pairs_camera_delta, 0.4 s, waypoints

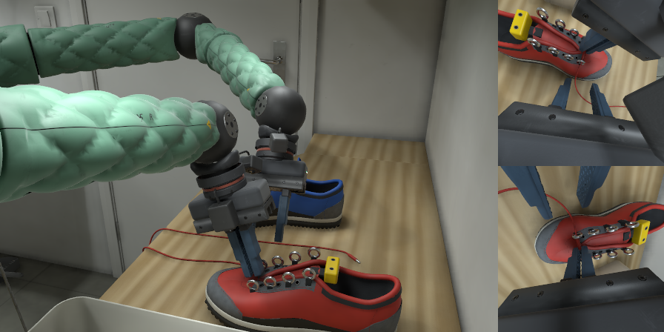R 5 148 637, 31 93 17, 90 -23 -36, 4. L 26 109 709, -14 97 -18, -97 -9 24, 36. Base. Camera 467, -1 -92 -38

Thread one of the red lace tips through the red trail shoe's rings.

R: position x=-8 y=-7 z=-12 rotation rx=-8.3 ry=+1.9 rz=+3.8 grip=-4 | L: position x=+4 y=-11 z=+8 rotation rx=+2.2 ry=+0.7 rz=-3.1 | base forward=+0 left=+0 turn_left=+0.0
